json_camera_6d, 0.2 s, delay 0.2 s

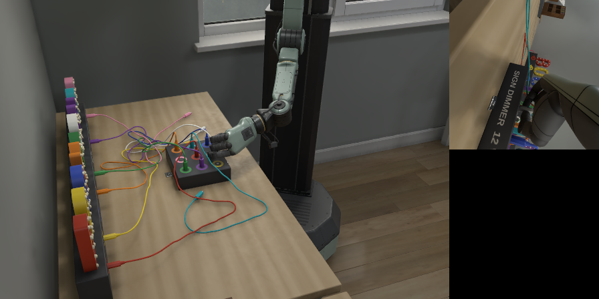R -52 2 1450, -88 22 41, -29 42 -86, 0, tips 19 43 127, 25 68 130, 8 54 75, -14 52 67. Base. Camera 840, -1 -85 -53
{"arm": {"position": [-0.052, 0.002, 1.450], "rotation": [0.364, 0.879, 0.310, -0.293, 0.423, -0.857], "gripper": 0.000, "thumb": [0.019, 0.043, 0.127], "index": [0.025, 0.068, 0.130], "middle": [0.008, 0.054, 0.075], "ring": [-0.014, 0.052, 0.067]}, "base": [0.000, 0.000, 0.000]}

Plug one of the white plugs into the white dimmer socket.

{"arm": {"position": [-0.052, 0.011, 1.460], "rotation": [0.365, 0.872, 0.324, -0.293, 0.439, -0.850], "gripper": 0.000, "thumb": [0.025, 0.059, 0.119], "index": [0.028, 0.051, 0.120], "middle": [0.008, 0.054, 0.075], "ring": [-0.014, 0.052, 0.067]}, "base": [0.000, 0.000, 0.000]}
